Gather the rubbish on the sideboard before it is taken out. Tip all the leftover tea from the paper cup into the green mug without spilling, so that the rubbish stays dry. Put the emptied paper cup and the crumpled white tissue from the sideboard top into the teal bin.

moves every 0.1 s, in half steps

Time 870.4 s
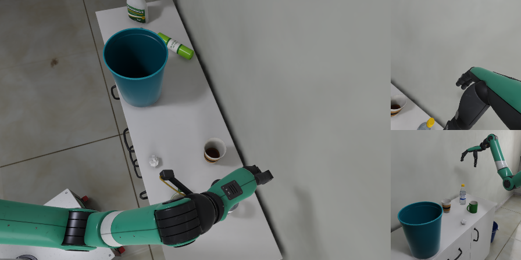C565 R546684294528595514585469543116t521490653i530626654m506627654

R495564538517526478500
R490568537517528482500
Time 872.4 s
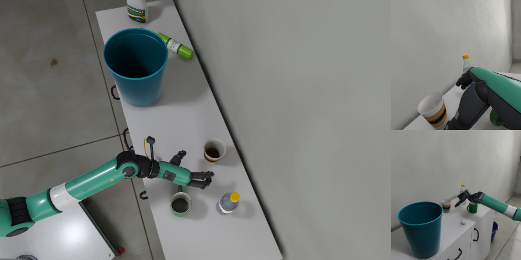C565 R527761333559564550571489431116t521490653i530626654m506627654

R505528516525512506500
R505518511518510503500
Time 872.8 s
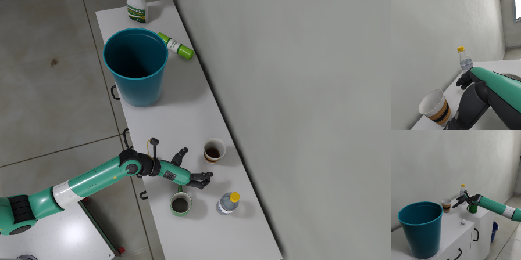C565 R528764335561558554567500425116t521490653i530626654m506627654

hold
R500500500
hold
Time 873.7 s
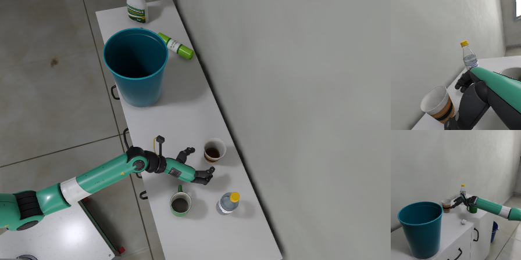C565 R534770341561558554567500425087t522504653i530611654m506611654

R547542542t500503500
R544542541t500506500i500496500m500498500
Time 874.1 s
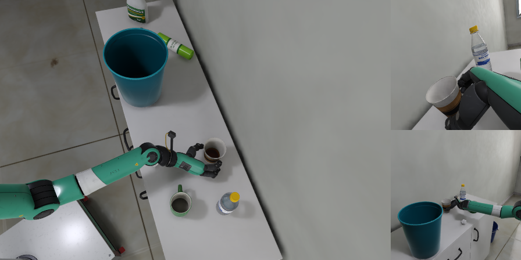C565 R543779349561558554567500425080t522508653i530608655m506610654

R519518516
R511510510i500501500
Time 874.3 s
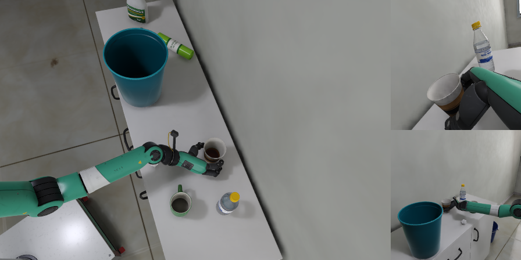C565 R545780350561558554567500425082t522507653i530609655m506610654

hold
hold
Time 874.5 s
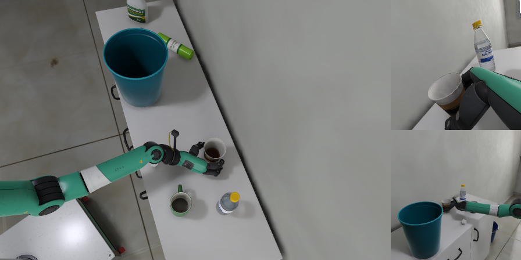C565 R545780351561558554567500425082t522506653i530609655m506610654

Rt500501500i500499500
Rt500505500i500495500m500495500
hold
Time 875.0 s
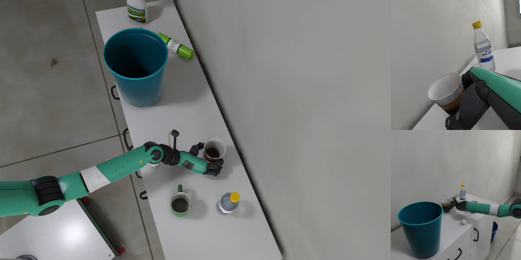C565 R545780351561558554566500425073t522511653i530604655m506605655

Rt500504500i500495500m500495500
Rt500504500i500495500m500495500
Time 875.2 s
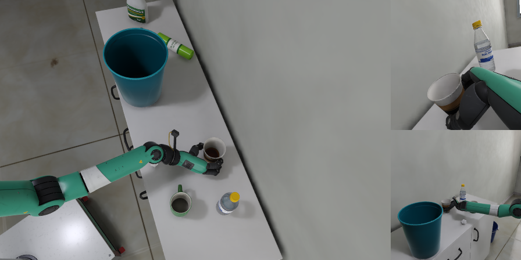C565 R545780351561558554566500425068t522513653i530601655m506601655

Rt500499500i500501500m500495500
Ri500501500m500495500
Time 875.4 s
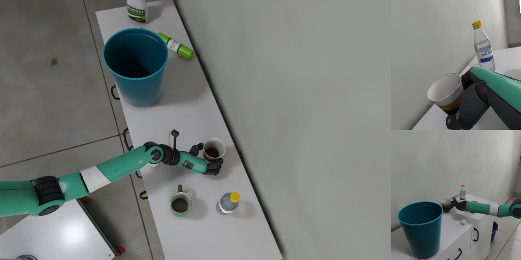C565 R545780351561558554566500425066t522513653i530601655m506599655

Rt500501500i500499500m500500499
Rt500505500i500497500m500501500
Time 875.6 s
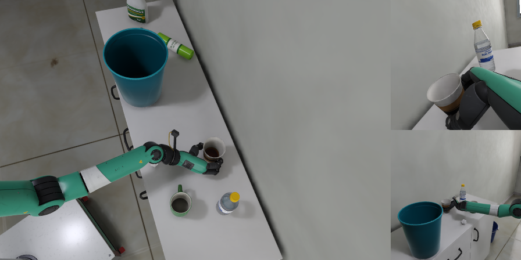C565 R545780351561558554567500425067t522512653i530601655m506597654

R498496501501498502500
R497490499m500499500
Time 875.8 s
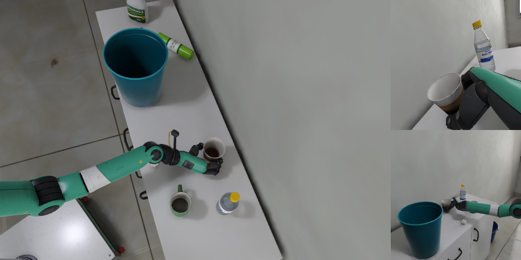C565 R545780351561558554567500425065t522514653i530600655m506599654

R491480496503500501500
R481468495504500502500i500497500
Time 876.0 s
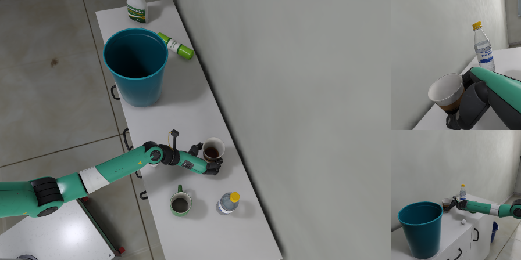C565 R544778350560558555567501426065t521514653i530600655m506599654

R465460493504498502500
R451456488505498501500
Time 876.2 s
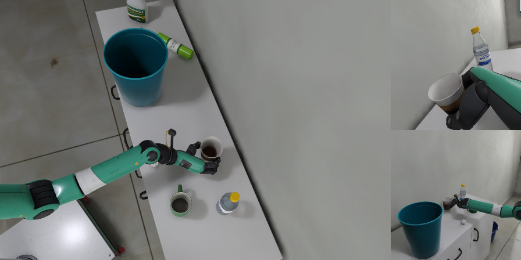C565 R540774350559558556567503426064t521514653i530600655m506598654

R439458484507498503500
R433460482505498504500
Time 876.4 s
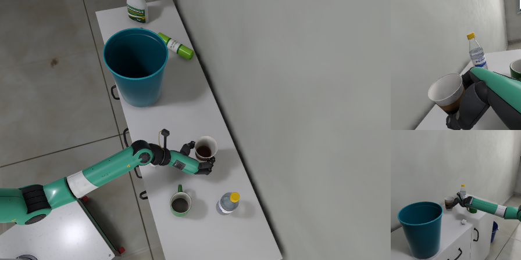C565 R535770348558557557568505426064t521514653i530599655m506598654

R432464480505498504500
R432466480506498506500
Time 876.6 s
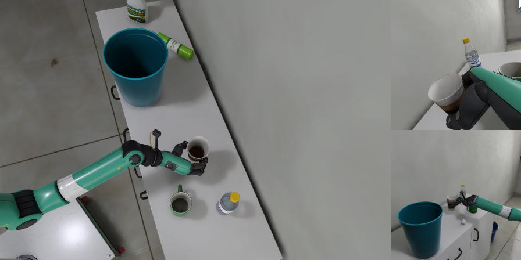C565 R526765346557557559568508427064t521514653i530599655m506598654

R429470480507496508500
R428474478507496508500
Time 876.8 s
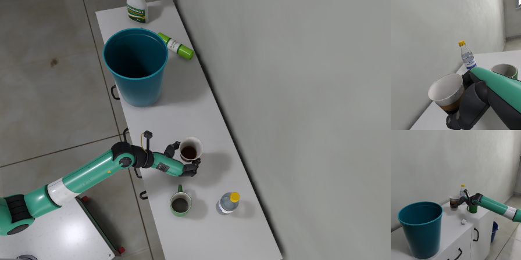C565 R518762344554557561569512428064t521515653i530599655m506598654

R428480474510498508500
R429486468512498512500
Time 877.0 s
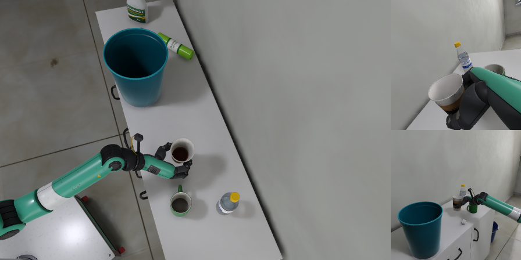C565 R509759341552557564569516429064t521515653i530599655m506598654

R432494462513498513500
R437504454515500517500
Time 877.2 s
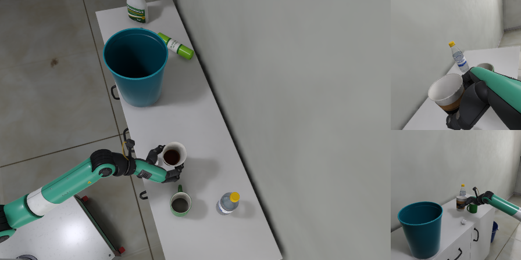C565 R502759337549556567568523431063t521515653i530599655m506598654

R448516445515504517500
R462526437517504516500
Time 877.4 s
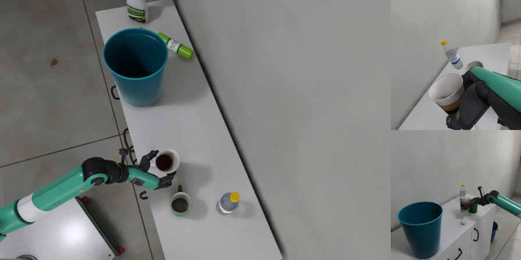C565 R495760332546556569566531431063t521515653i530599655m506598654

R479528438513504513500
R494526448511504510500
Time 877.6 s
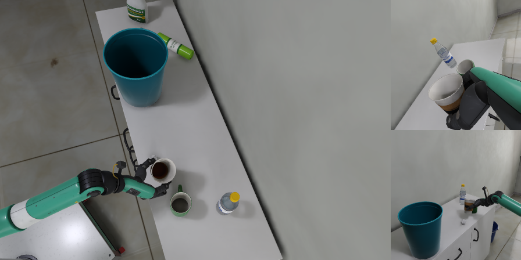C565 R493763325544554572563538432063t521515653i530599655m506598654

R503520463506502506500
R506514475
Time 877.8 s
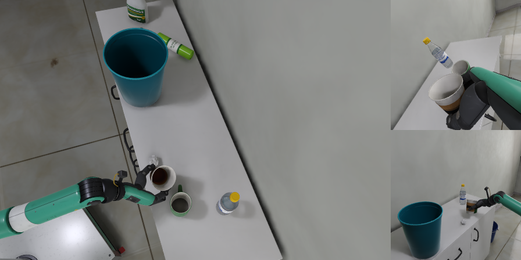C565 R493765320543553573562542433063t521515653i530599655m506598654

R503508486501500502500
hold
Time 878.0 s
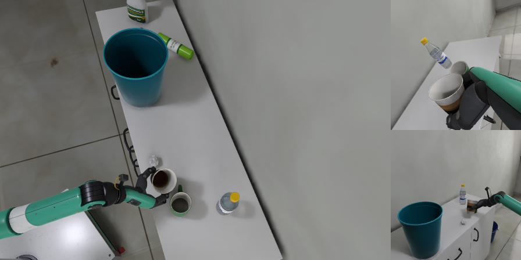C565 R493766319543553573561542433063t521515653i530599655m506598654

hold
hold
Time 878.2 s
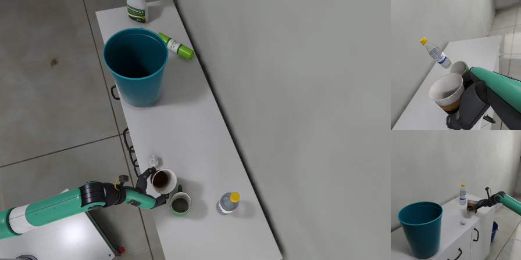C565 R493767319543553573561543433063t521515653i530599655m506598654

R500498500501502502500
R502496499505500504500
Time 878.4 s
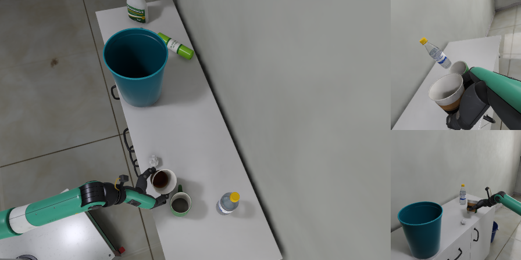C565 R493767319543553573561543433063t521515653i530599655m506598654

R503492498508498509500
R505488497513498513500
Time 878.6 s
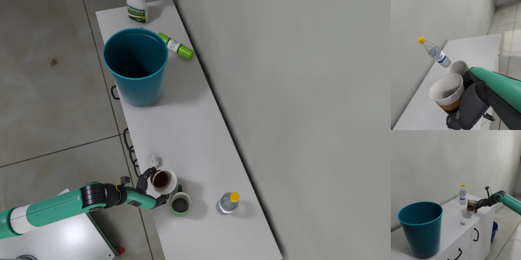C565 R493766319541552575560547435063t521515653i530599655m506598654

R507484496516500518500
R508482493518500522500
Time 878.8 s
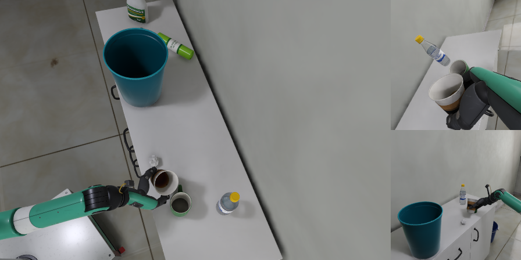C565 R494764318538549578556555438063t521515653i530599655m506598654

R509480492518498522500
R508480493518498522500t501503500m500498500
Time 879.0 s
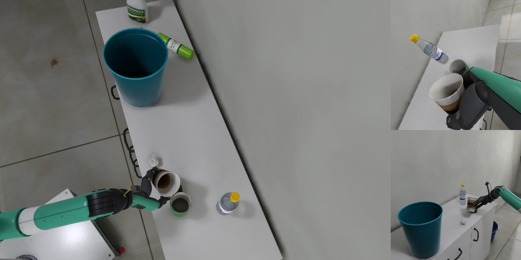C565 R495762318533547582552564443063t521515653i530599655m506598654

R509482495517498520500
R507484496516498518500
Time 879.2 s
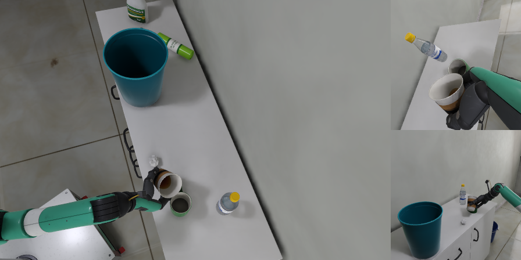C565 R495760317530544584548570447063t521515653i530599655m506598654

R504488495514498515500
R504490495513500513500
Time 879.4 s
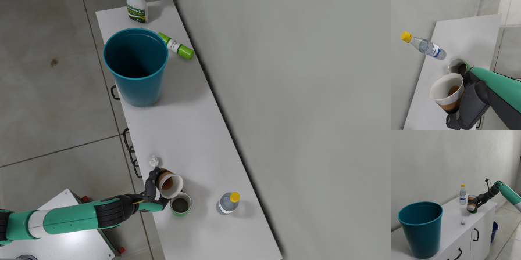C565 R496758317526540588543577452062t522515653i530599655m506597654

R504492495512500512500
R503492498510500508500
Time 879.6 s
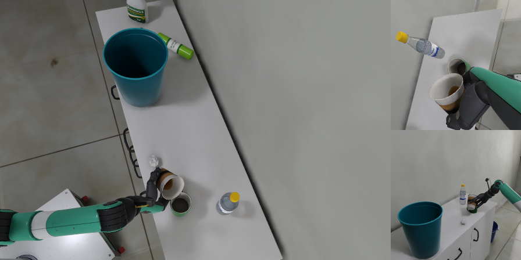C565 R496757316525537590539581456062t522515653i530599655m506597654

R501494497510500508500
R502496496509500506500
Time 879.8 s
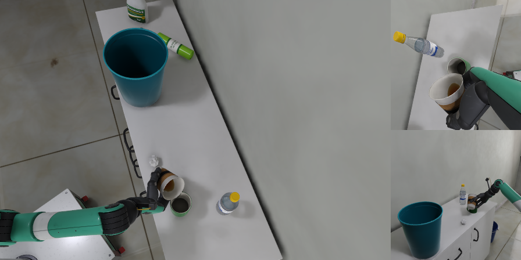C565 R496757316524534591536584459062t522515653i530599655m506597654

R503496498506500506500
R503496498506500506500
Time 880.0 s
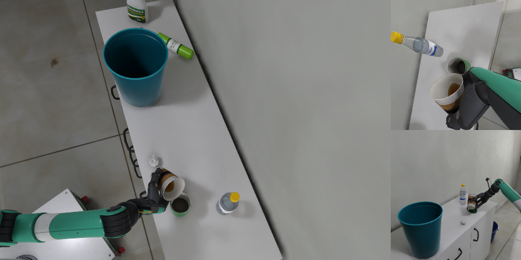C565 R496756316523533592534585461062t522515653i530599655m506597654

R502496499507500508500
R501496497507498508500
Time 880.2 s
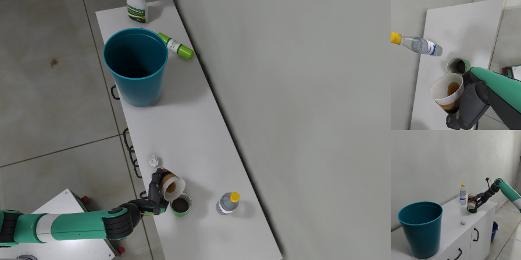C565 R497756316522531592533587463062t522515653i530599655m506597654

R502496499506498506500
R502498499506500506500
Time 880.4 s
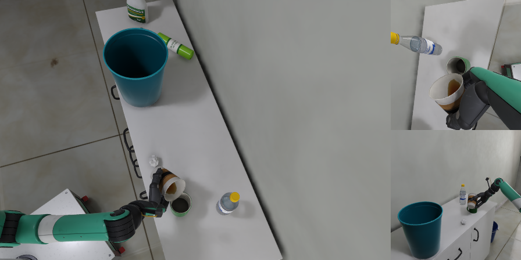C565 R497755316521529593530589466062t522515653i530599655m506597654

R500498500508500505500
R501496497508500505500
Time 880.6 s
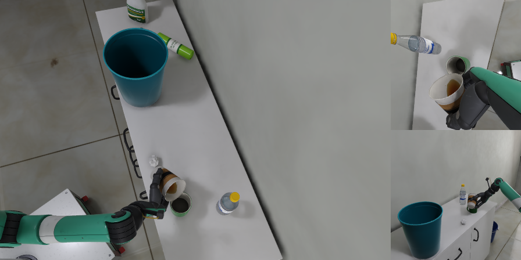C565 R497755316520527594528591468062t522515653i530599655m506597654

R501496497506500506500
R502498499506500506500
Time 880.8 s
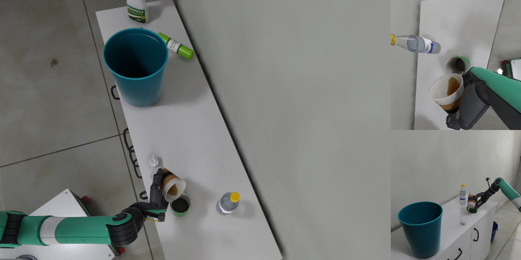C565 R497755315520525595527592470062t522515653i530599655m506597654

R500498500507500508500
R502498499507500508500
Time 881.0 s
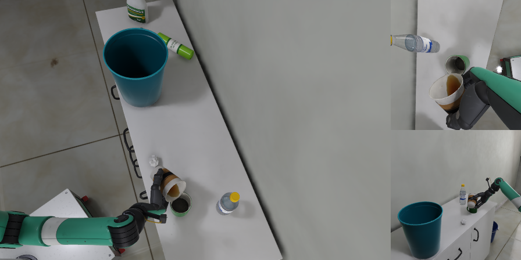C565 R497754315519523595524593473062t522515653i530599655m506597654

R502498499506500506500
R500498500506500506500
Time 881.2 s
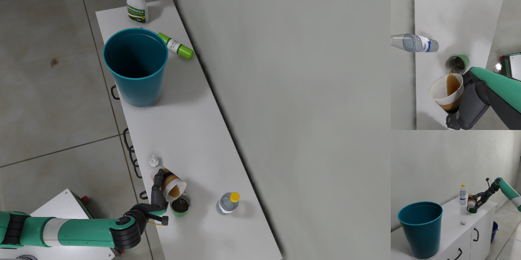C565 R497754315519521596522594475062t522515653i530599655m506597654

R499498498506500506500
R502498499508500505500
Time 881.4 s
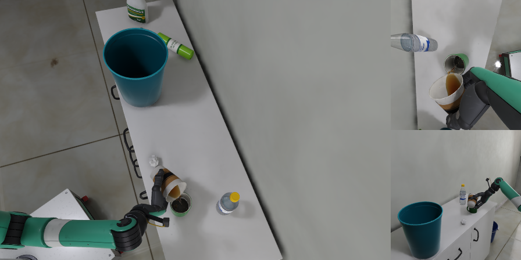C565 R497754315518519596519596478062t522515653i530599655m506597654

R502500499508500505500
R500500500506500506500
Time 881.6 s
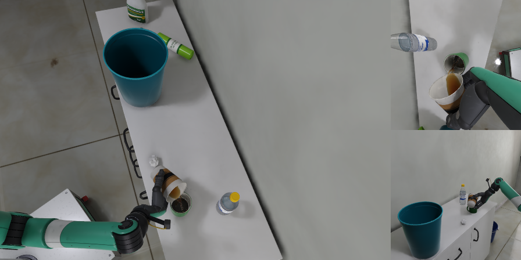C565 R497754315518516597518597481062t522515653i530599655m506597654

R501500497506500506500
R501498497507500508500
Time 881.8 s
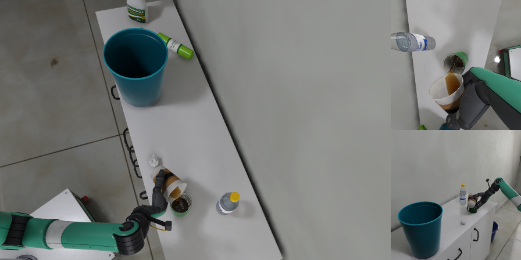C565 R497754315518515597515597483062t522515653i530599655m506597654

R502498499507500508500
R502500499506500506500
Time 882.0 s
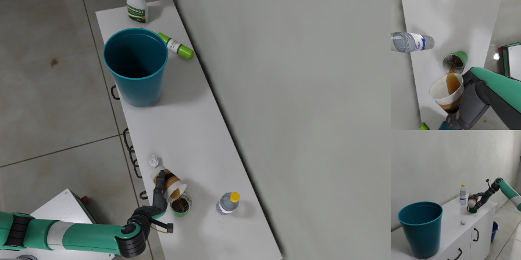C565 R497753315517512598512598485062t522515653i530599655m506597654

R502500499506500506500
R502500499506500506500
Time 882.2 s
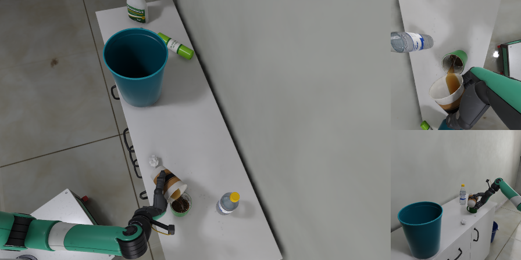C565 R497753315517511598510599488062t522515653i530599655m506597654

R502500499506500506500
R501500497506500506500
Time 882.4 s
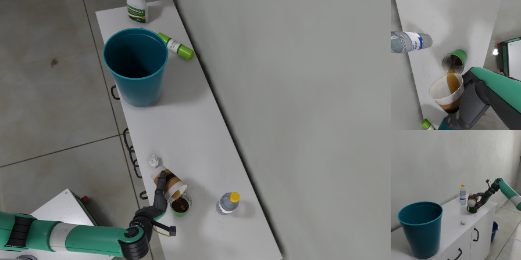C565 R498753315517509598508599490062t522515653i530599655m506597654

R502498496508500505500
R502498496508500505500
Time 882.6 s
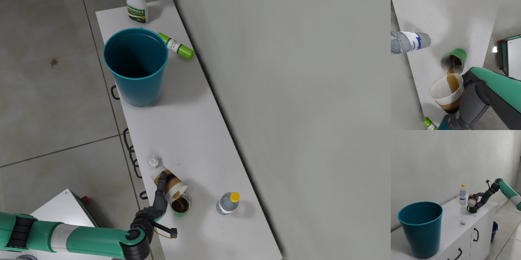C565 R498753314517506598506600493062t522515653i530599655m506597654

R502498499507500508500
R502498499507500508500
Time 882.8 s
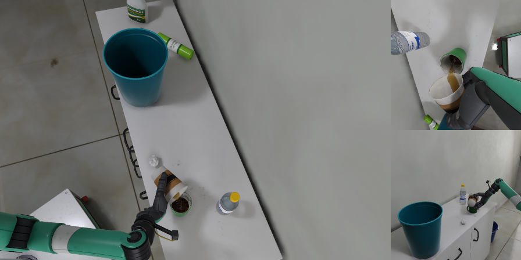C565 R498753314517504599503600496062t522515653i530599655m506597654

R501498497506500506500
R501498497506500506500
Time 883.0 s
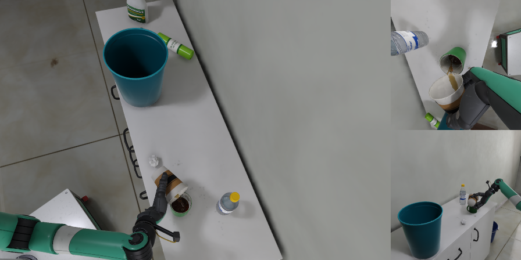C565 R498753314517502599501600498062t522515653i530599655m506597654

R502498496509500506500
R506496494511500510500
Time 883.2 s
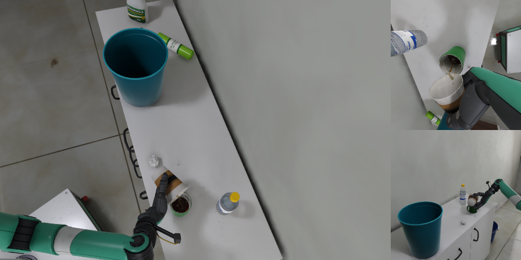C565 R498752314517499599498600501062t522515653i530599655m506597654

R508492493512500512500
R509492492514500512500
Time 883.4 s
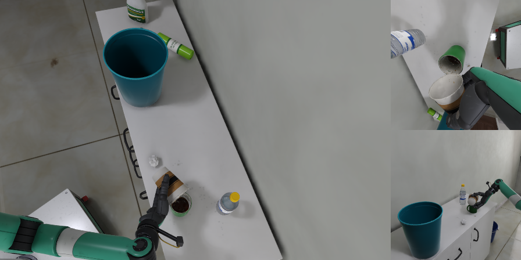C565 R499752313517496598495600505062t522515653i530599655m506597654

R510492489517498516500
R511490487518500517500
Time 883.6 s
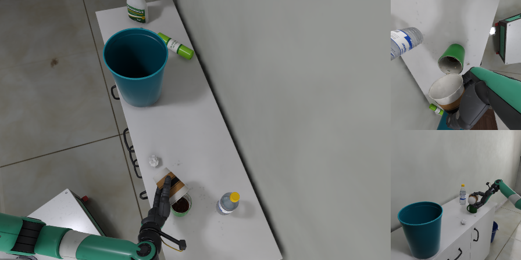C565 R500750312517490598488599512062t522515653i530599655m506597654

R510490489516500514500
R508494493513500511500
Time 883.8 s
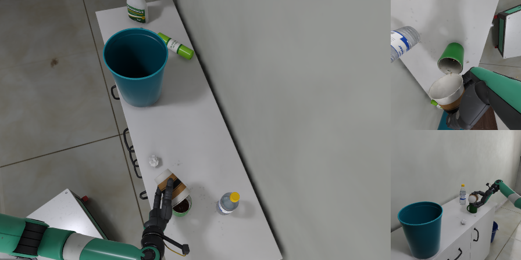C565 R501749310518485597482597518062t522515653i530599655m506597654

R506496494510500508500
R504496495506500506500
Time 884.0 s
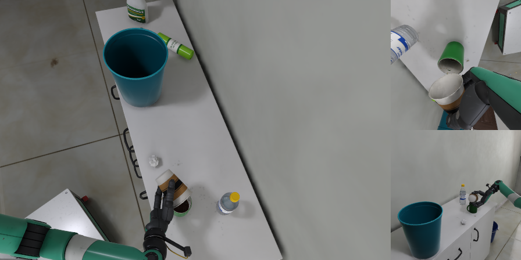C565 R502748310518481597479595522062t522515653i530599655m506597654

hold
hold
